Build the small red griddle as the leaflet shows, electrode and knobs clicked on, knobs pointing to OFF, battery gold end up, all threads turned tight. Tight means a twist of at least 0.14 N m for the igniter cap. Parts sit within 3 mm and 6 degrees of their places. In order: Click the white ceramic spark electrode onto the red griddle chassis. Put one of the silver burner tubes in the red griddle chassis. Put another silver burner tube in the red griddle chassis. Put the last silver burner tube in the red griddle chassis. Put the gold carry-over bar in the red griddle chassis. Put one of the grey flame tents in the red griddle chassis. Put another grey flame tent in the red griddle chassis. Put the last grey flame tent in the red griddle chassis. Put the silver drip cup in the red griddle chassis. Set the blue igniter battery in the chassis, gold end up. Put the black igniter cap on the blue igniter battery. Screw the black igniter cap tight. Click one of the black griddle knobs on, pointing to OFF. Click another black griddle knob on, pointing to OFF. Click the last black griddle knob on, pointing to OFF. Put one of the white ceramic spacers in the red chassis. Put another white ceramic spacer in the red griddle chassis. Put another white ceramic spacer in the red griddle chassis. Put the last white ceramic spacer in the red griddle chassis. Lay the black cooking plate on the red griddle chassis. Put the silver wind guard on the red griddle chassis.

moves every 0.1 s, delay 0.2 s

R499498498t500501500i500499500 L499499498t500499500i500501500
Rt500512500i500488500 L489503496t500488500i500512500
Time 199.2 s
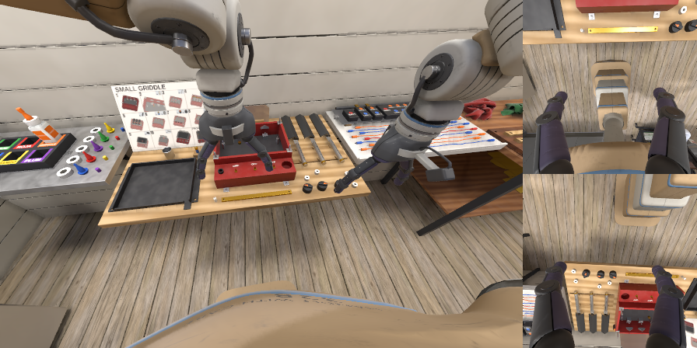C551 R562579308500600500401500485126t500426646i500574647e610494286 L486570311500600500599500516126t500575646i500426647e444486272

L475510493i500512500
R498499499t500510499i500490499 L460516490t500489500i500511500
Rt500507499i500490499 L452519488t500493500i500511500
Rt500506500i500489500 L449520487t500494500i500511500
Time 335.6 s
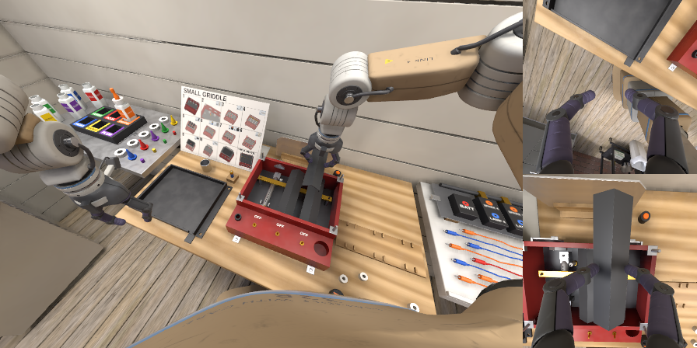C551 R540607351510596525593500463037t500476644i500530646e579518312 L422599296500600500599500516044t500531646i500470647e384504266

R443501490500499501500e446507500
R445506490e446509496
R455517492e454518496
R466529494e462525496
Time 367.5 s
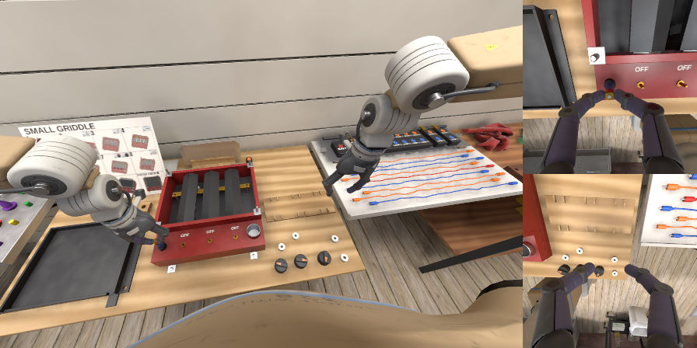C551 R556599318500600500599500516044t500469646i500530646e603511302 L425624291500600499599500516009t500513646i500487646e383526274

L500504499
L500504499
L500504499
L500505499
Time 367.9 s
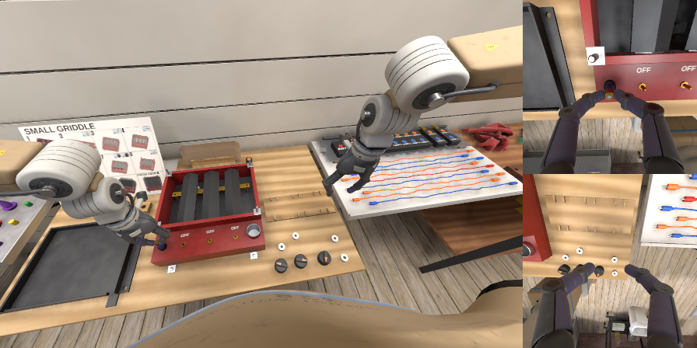C551 R556599318500600500599500516044t500469646i500530646e603511302 L425626291500600499599500516009t500513646i500487646e383528275

L500505499
L500504499
L500504499
L500504499
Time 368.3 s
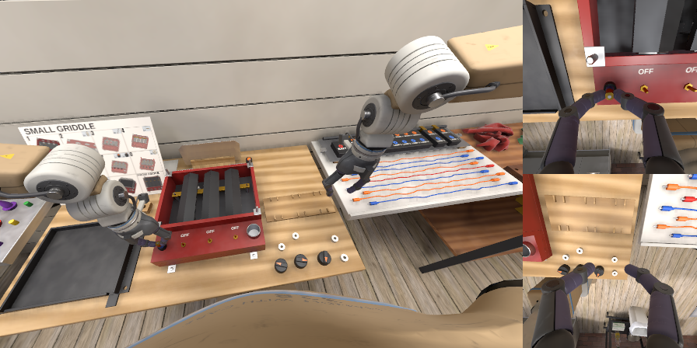C551 R556599318500600500599500516044t500469646i500530646e603511302 L425629291500600499599500516009t500513646i500487646e383530275

L500505499
L500504499
L500503499
L500499499t500492497i500512496
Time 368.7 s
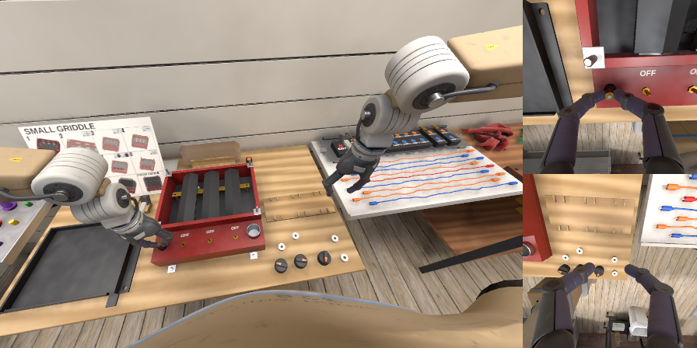C551 R556599318500600500599500516044t500469646i500530646e603511302 L425631291500600499599500516009t500513646i500487646e384531275

Lt500491496i500513495
hold
hold
hold
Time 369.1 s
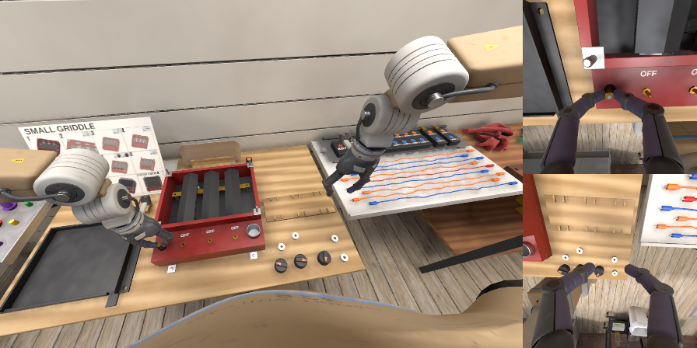C551 R556600318500600500599500516044t500469646i500530646e603511302 L425631291500600499599500516009t500512646i500487646e384531275

hold
Lt500494498i500509497
Lt500498499i500503499
Lt500501500i500499500
Lt500503500i500496500
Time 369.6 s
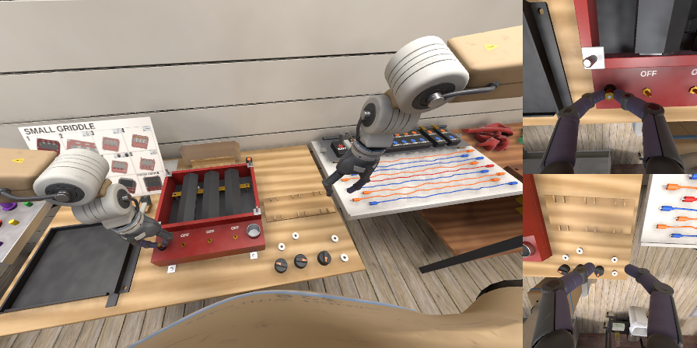C551 R556599318500600500599500516044t500469646i500530646e603511302 L425631291500600499599500516009t500513646i500487646e383531275

Lt500505500i500495500
Lt500507500i500494500
Lt500505500i500496500
Lt500502500i500498500
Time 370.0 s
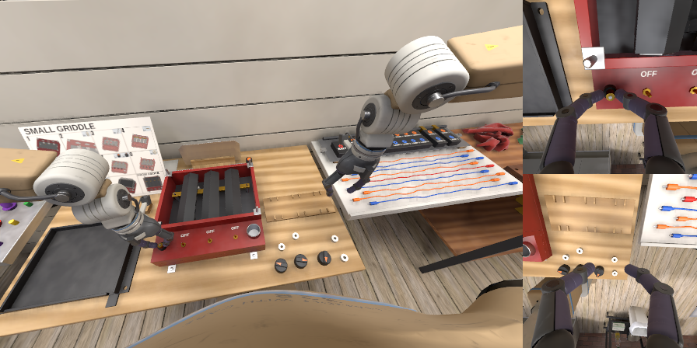C551 R556599318500600500599500516044t500469646i500530646e603511302 L425631291500600499599500516022t500520646i500481647e384531275

R500502499 L501495498
R500517499 L500482499
R500531498 L500468500t500507500i500493500
R501535498 L498459504t500511500i500489500
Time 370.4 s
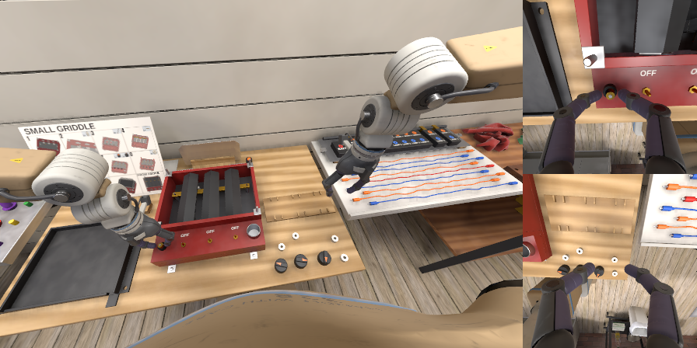C551 R556604318500600500599500516044t500469646i500530646e603513303 L425627291500600500599500516024t500521646i500480647e383530275

R500530499 L496454507
R500516499 L494454509
R500505498 L494455509500501500500i500498500
L495461508e502475491
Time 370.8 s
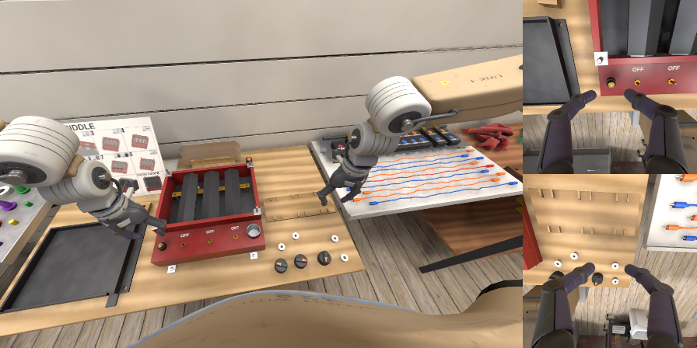C551 R556614318500600500599500516044t500469646i500530646e601520306 L423609294500600500599500516045t500531646i500470647e381519270

L497472506e504478494
L498484503500500501500e505486498
hold
hold
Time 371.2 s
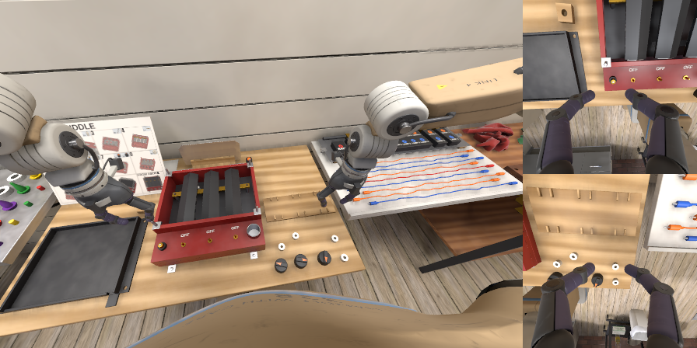C551 R556614318500600500599500516044t500469646i500530646e602520306 L422599297500600500599500515045t500531646i500470647e382510267

hold
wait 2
R499498499
hold
hold
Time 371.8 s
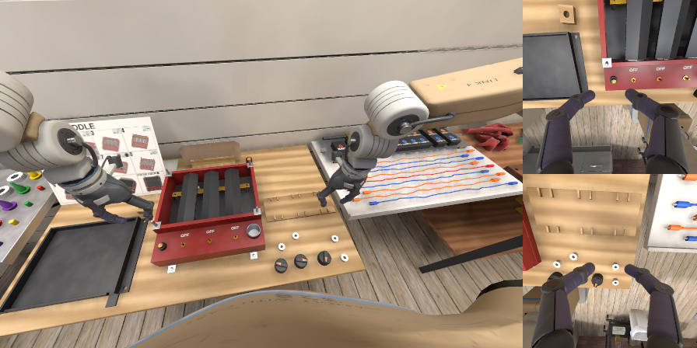C551 R556614318500600500599500516044t500469646i500530646e602520306 L422599297500600500599500515045t500531646i500470647e382510267

hold
B500500501
B500501507
B501502517
L500499499 B502503529
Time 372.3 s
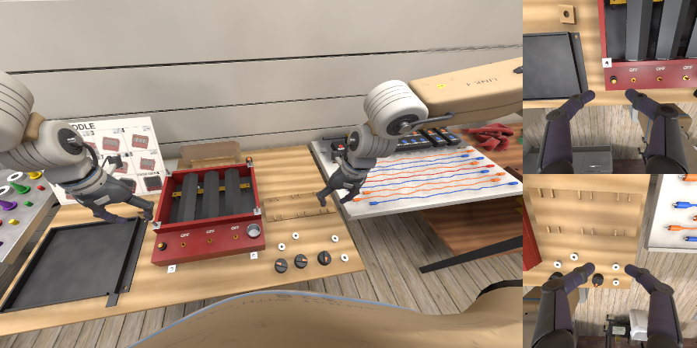C551 R555614318500600500599500516044t500469646i500530646e602520305 L422599297500600500599500515045t500531646i500470647e382510268

B502505541
B502507551
B503508561
B503508569
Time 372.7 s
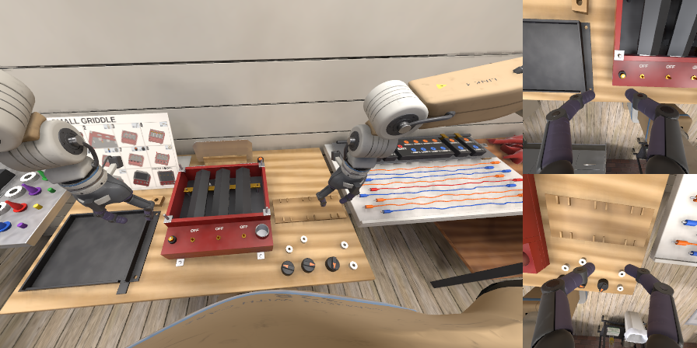C551 R555614318500600500599500516044t500469646i500530646e601520306 L422599297500600500599500515045t500531646i500470647e382510267

B503509574
B503510581
B504510584
B504510583
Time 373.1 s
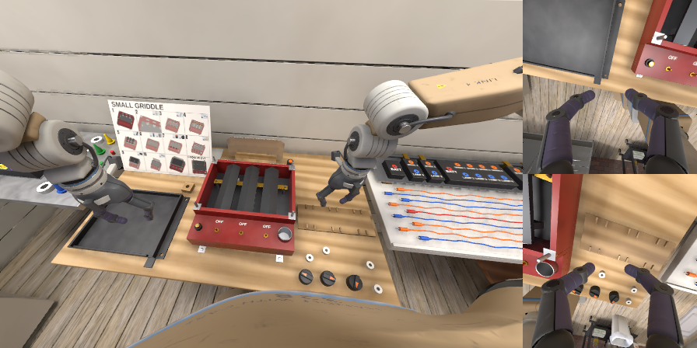C551 R555614318500600500599500516044t500469646i500530646e601520306 L422599297500600500599500515045t500531646i500470647e382510267

B503510584
B503510580
B503510576
B503509569
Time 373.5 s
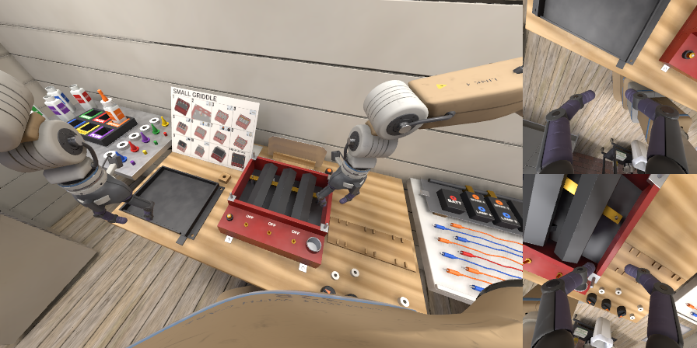C551 R556614317500600500599500516044t500469646i500530646e602520306 L422599297500600500599500515045t500531646i500470647e382510267

R500499499 B503507560
B502506551
B502505541
B501504530
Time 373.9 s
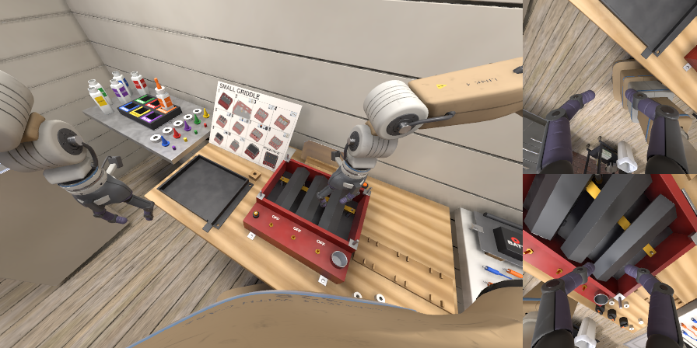C551 R556614317500600500599500516044t500469646i500530646e602520306 L422599297500600500599500515045t500531646i500470647e382510267

B501502517
hold
hold
hold
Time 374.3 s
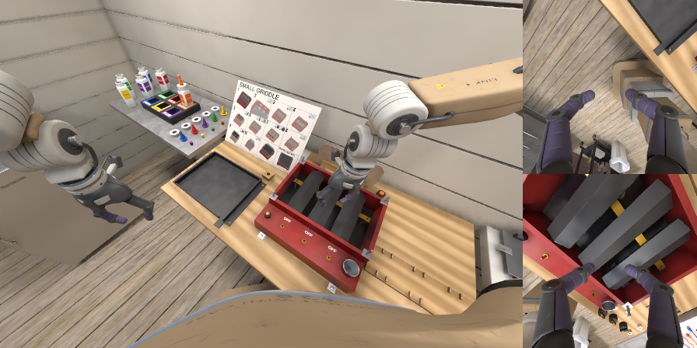C551 R556614318500600500599500516044t500469646i500530646e602520306 L422599297500600500599500515045t500531646i500470647e382510267

hold
hold
R513491504500504500500
R527485510500509500500
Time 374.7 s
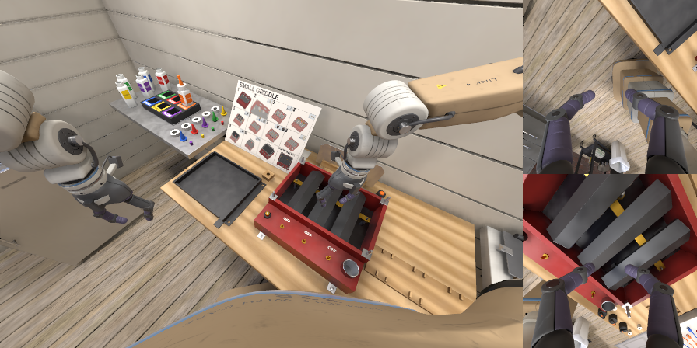C551 R556614318500600500599500516044t500469646i500530646e601520306 L422599297500600500599500515045t500531646i500470647e382510267

R542488516500514500500
R550495520500517500500
R554499522500519500500
R554499522500519500500
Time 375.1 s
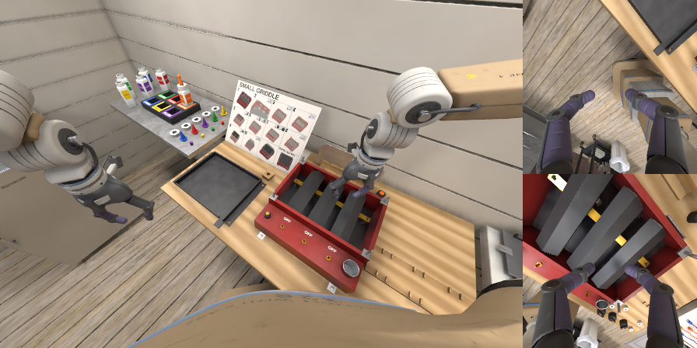C551 R573611325500600500600500495044t500469646i500530646e612520299 L422599297500600500599500515045t500531646i500470647e382510267

R554498522501519499500
R554498522501519499500e511502490
R554498522501519499500
R553499522501519499500
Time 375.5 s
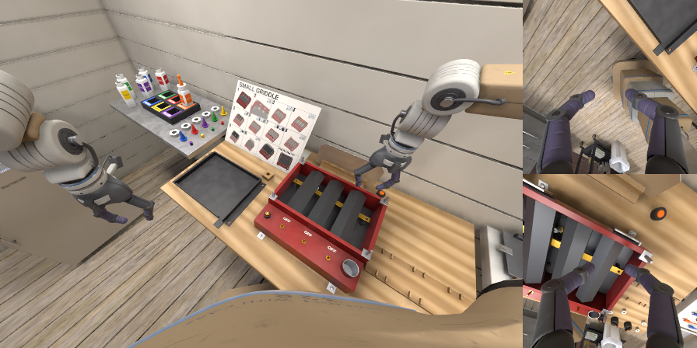C551 R592611333499600499596501472044t500469646i500530646e621522292 L422599297500600500599500515045t500531646i500470647e382510267

R551503520500519499500
R547507519500518499500
R539518516501515499500
R527528512501509498500
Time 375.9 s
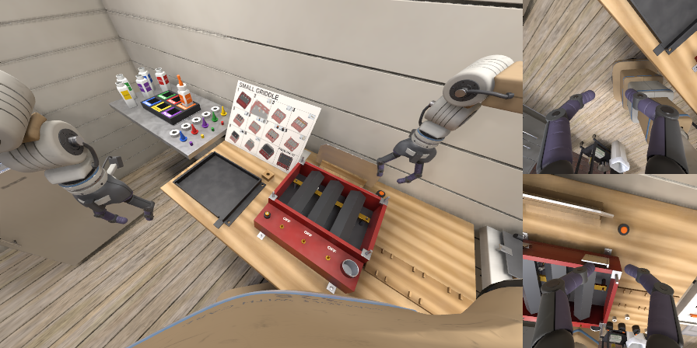C551 R613612342499600499585501447044t500469646i500530646e621525292 L422600297500600500599500515045t500531646i500470647e382510267

R516538507501504498500
R506542503
R501541500e493531508
R499534499
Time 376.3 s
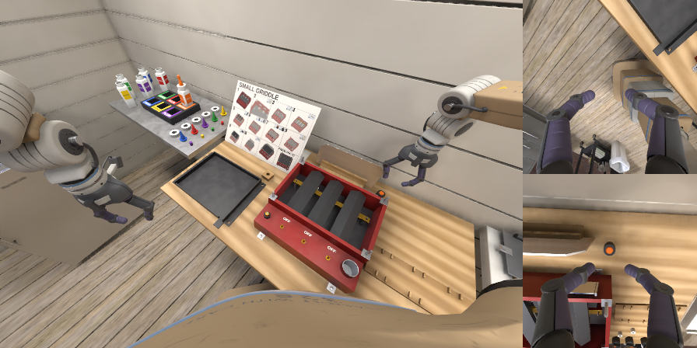C551 R622629346500600499580500440044t500469646i500530646e618533297 L422599297500600500599500515045t500531646i500470647e382510267

R498520498
R498507499501500500500
hold
hold
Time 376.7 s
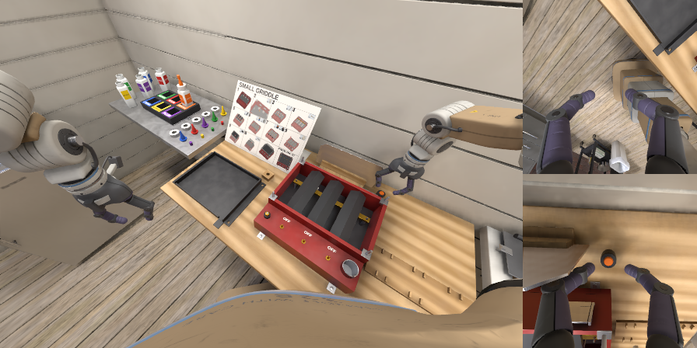C551 R622637346500600500580500440044t500469646i500530646e616540298 L422599297500600500599500515045t500531646i500470647e382510267

hold
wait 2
R497497498
hold
hold
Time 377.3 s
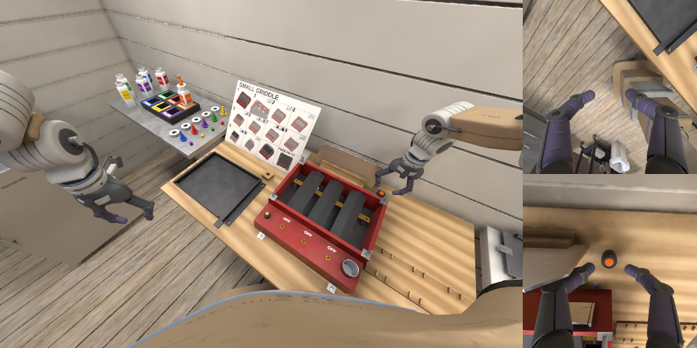C551 R621637346500600500580500440044t500469646i500530646e617540297 L422599297500600500599500515045t500531646i500470647e382510267

hold
R499506499
R499515498
R499520498
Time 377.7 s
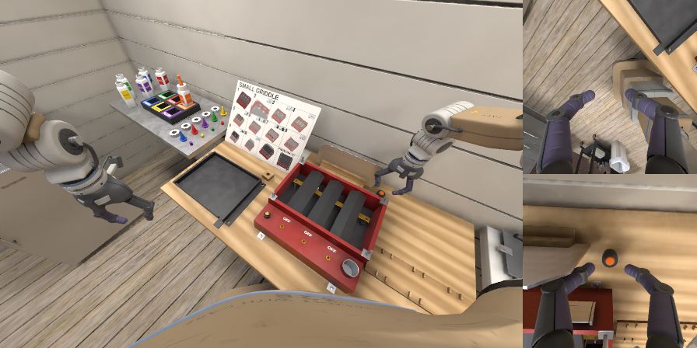C551 R621637346500600500580500440044t500469646i500530646e616540298 L422599297500600500599500515045t500531646i500470647e382510267

R499518498
R499510499500500500500
hold
R499498498
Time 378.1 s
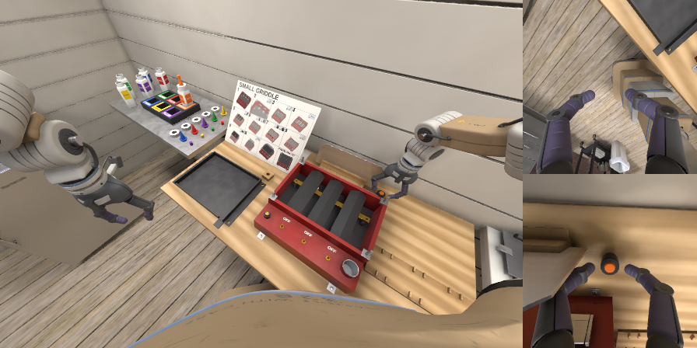C551 R621645346500600500580500440044t500469646i500530646e614545299 L422599297500600500599500515045t500531646i500470647e382510267

hold
hold
hold
Rt500505500i500495500
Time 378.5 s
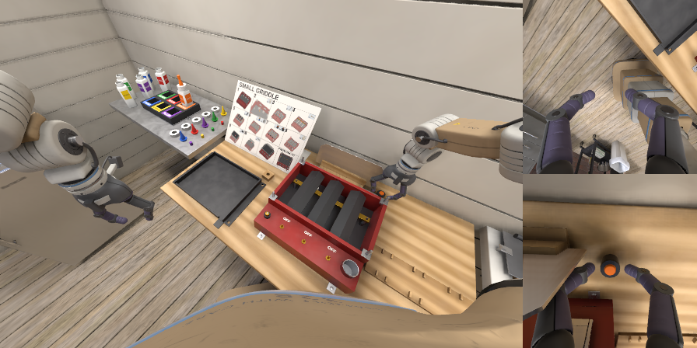C551 R621645346500600500580500440044t500469646i500530646e614545299 L422599297500600500599500515045t500531646i500470647e382510267

hold
Rt500505500i500495500
Rt500505500i500495500
Rt500505500i500495500
Rt500505500i500495500
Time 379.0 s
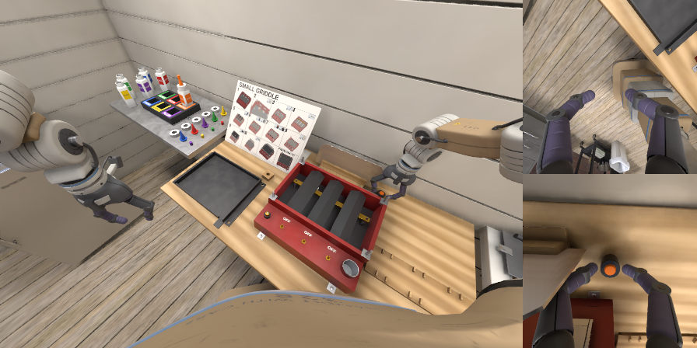C551 R621645346500600500580500440034t500475646i500525646e614545299 L422599297500600500599500515045t500531646i500470647e382510267

Rt500502500i500499500
Rt500507497i500489496
Rt500515494i500477491
Rt500521491i500468486
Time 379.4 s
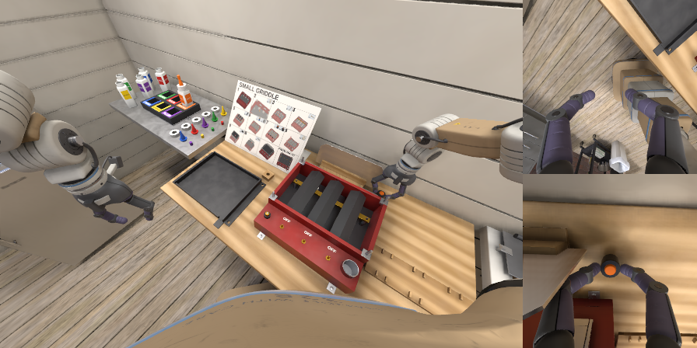C551 R621645346500600500580500440027t500479646i500522647e614545299 L422599297500600500599500515045t500531646i500470647e382510267

Ri500470486
Rt500521491
Ri500471487
hold
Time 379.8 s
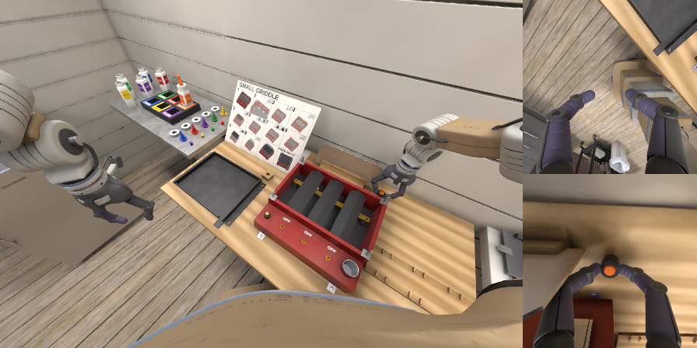C551 R621645346500600500580500440024t500479645i500520646e614545299 L422599297500600500599500515045t500531646i500470647e382510267

hold
R499480499
R499461499
R499447498
R498443497
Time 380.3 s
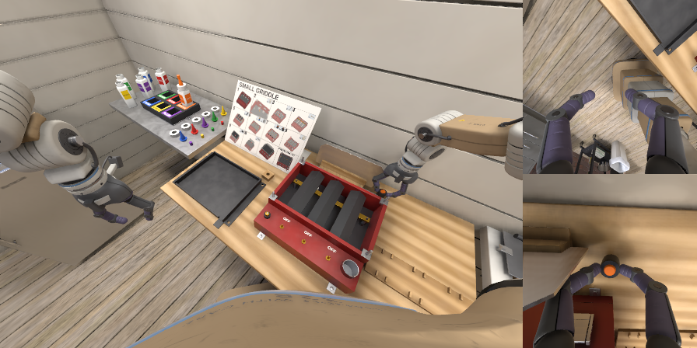C551 R621638346500600500580500440024t500479645i500520646e616541298 L422599297500600500599500515045t500531646i500470647e382510267

R490444495500499500500
R480450493499497500500
R467464491499490500500
R456477488499484500500e495483502
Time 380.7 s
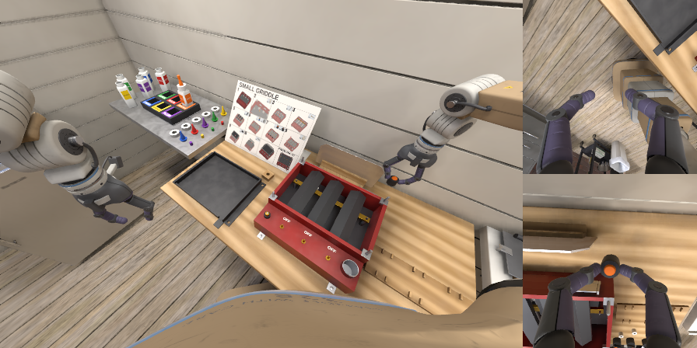C551 R616614345500600501582501443024t500480645i500520646e621529294 L422599297500600500599500515045t500531646i500470647e382510267

R449489486499482500500e492487505
R445495485499481500500e489492509
R443499484499481500500e485496513
R443499484500482501500e481489514
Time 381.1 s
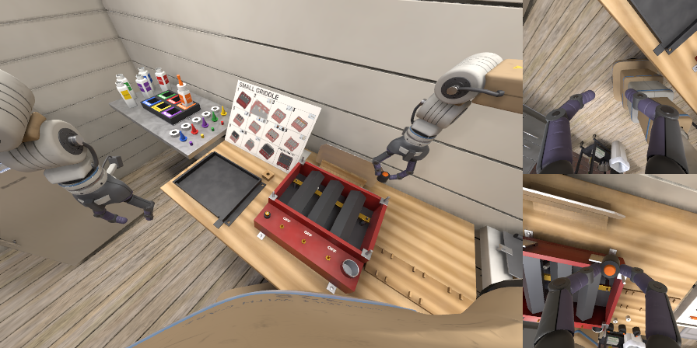C551 R596611340501600500594499466024t500479645i500520646e619524294 L422599297500600500599500515045t500531646i500470647e382510267

R442499484500482501500
R443498485500482501500
R442499484499481501500
R443499485499481501500
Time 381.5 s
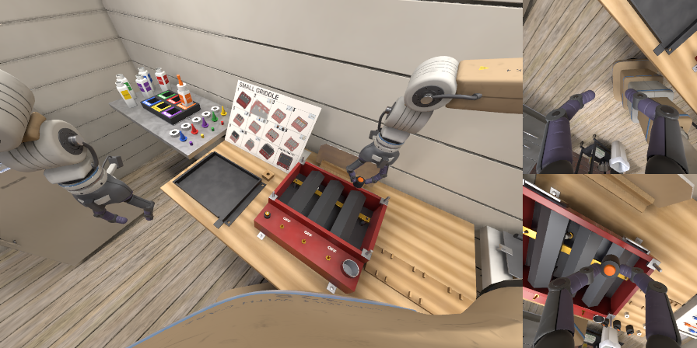C551 R575611334501600501599500488024t500479645i500520646e611520300 L422599297500600500599500515045t500531646i500470647e382510267

R444499485500482500500
R443499485500482500500
R444498485500482501500e455496516
R443498484499481501500e453497514
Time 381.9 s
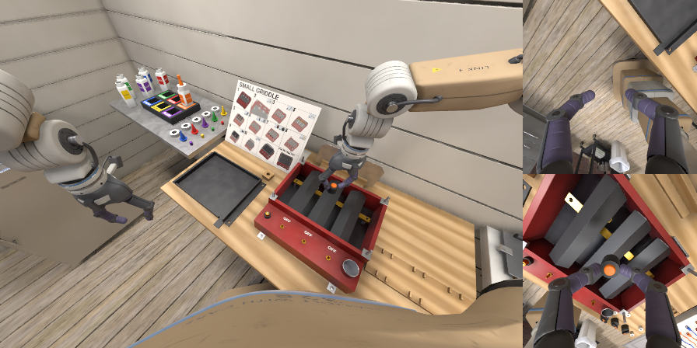C551 R550611328501600500599499517024t500479645i500520646e596519308 L422599297500600500599500515045t500531646i500470647e382510267

R444498484500481501500e452498511
R445499485500482501500e449498507
R445499485500482501500e448500504
R447500486500483500500e449502501
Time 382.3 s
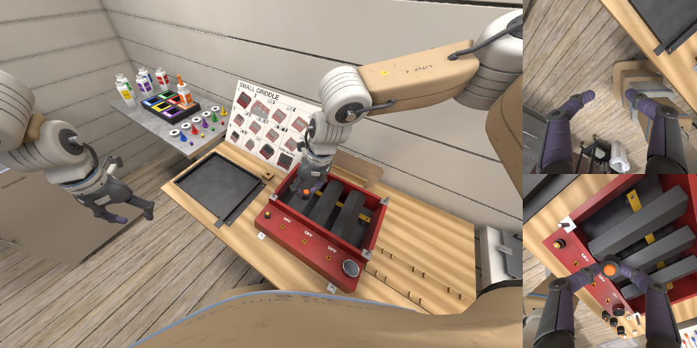C551 R527611322501600500591499542024t500479645i500520646e576518312 L422599297500600500599500515045t500531646i500470647e382510267

R451506487500484501500
R459515489500485501500
R475524492500491501500
R489528496
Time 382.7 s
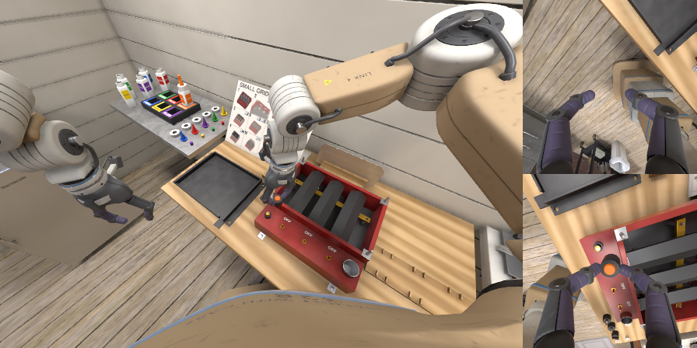C551 R508615317501600499579500561024t500480645i500520646e557520312 L422600297500600500599500515045t500531646i500470647e383510268

R498520498
R502507499
hold
hold
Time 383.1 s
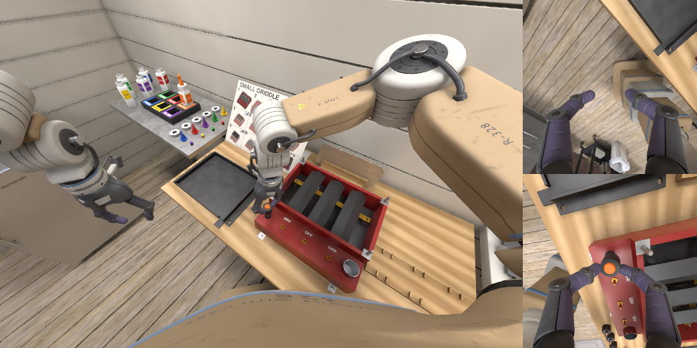C551 R506622317500600500579500562024t500480645i500520646e553526312 L422600297500600500599500515045t500531646i500470647e382510267

hold
hold
hold
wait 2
R503499499
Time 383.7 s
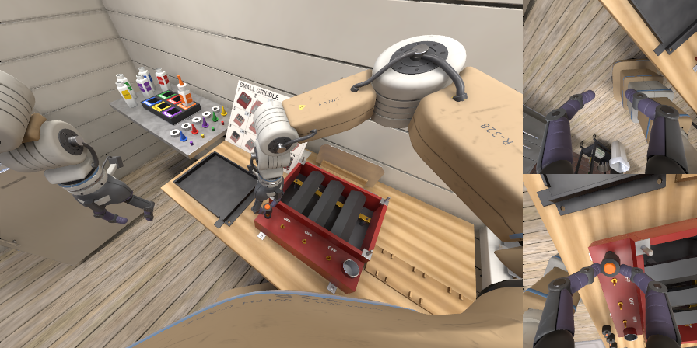C551 R506622317500600500579500562024t500480645i500520646e553526312 L422600297500600500599500515045t500531646i500470647e382510267

R504499499
hold
hold
R501499499
hold
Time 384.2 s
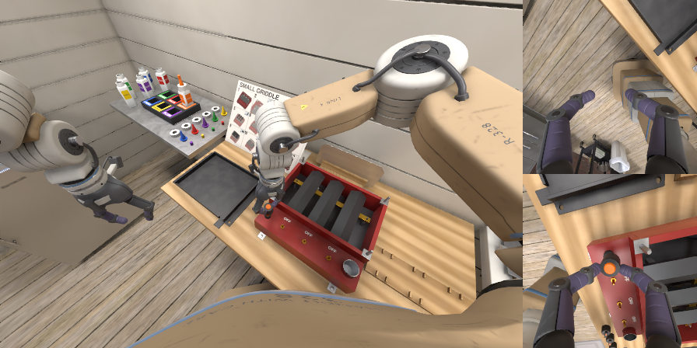C551 R507622317500600500579500562024t500480645i500520646e554526313 L422600297500600500599500515045t500531646i500470647e382510267

R501499498499500503500
R502500498496500509500
R503500498496500510500
hold
R501499499499500502500
hold
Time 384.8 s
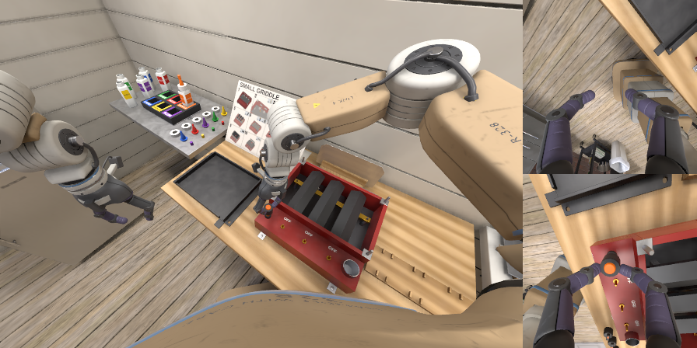C551 R507623317490599496578510562024t500480645i500520646e561528314 L422600297500600500599500515045t500531646i500470647e382510267

hold
hold
hold
hold
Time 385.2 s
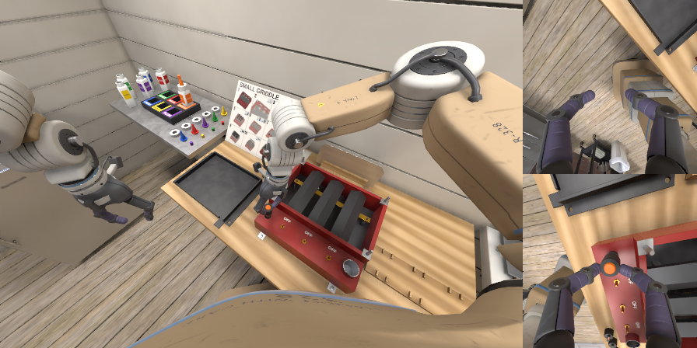C551 R507623317490599495578511562024t500480645i500520646e562528314 L422600297500600500599500515045t500531646i500470647e382510267

R502501498
R502503498
R502504498
R501504499
R501504499
R501504499
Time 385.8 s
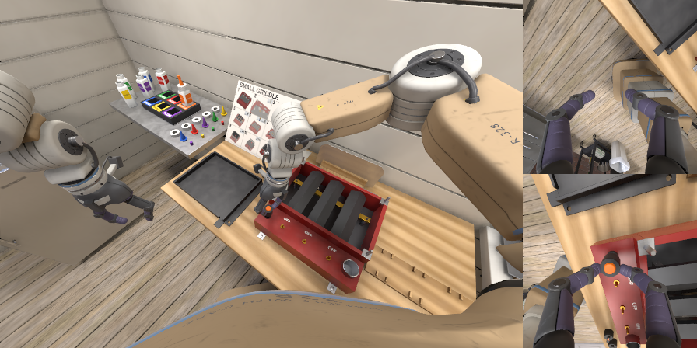C551 R507624316490599495578511562024t500480645i500520646e562529314 L422600297500600500599500515045t500531646i500470647e382510267

R501505499
R501505499
R501504498
R501504499
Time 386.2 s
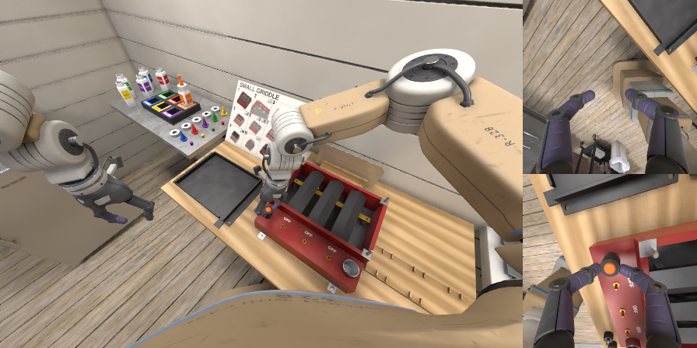C551 R507627316490599495578511561024t500480645i500520646e561531314 L422600297500600500599500515045t500531646i500470647e382510267

R501504499
R501504499
hold
R501499499
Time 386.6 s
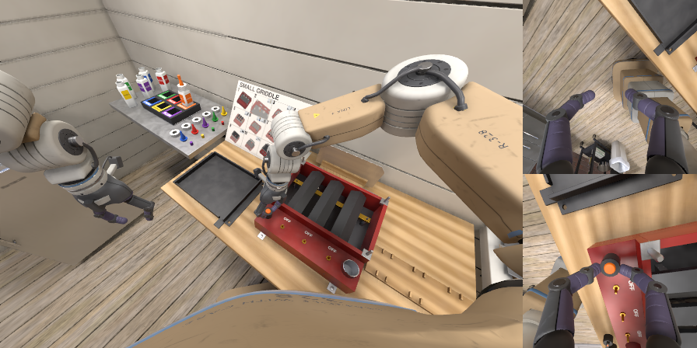C551 R507629316490599495578511562024t500480645i500520646e561532314 L422600297500600500599500515045t500531646i500470647e382510267

hold
R501499499
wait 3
R502499498500523500500
R502499498500545500500t500522491i500470486
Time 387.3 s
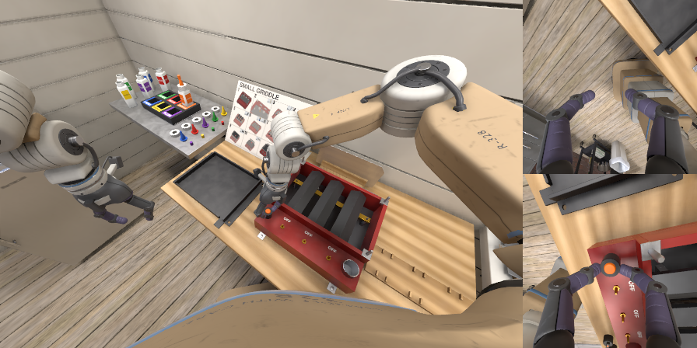C551 R507629316490599495578511562024t500480645i500520646e561532314 L422600297500600500599500515045t500531646i500470647e382510267

R502499498500558500500
R502499499500559500500
R502499499500559500500
R502499499500559500500
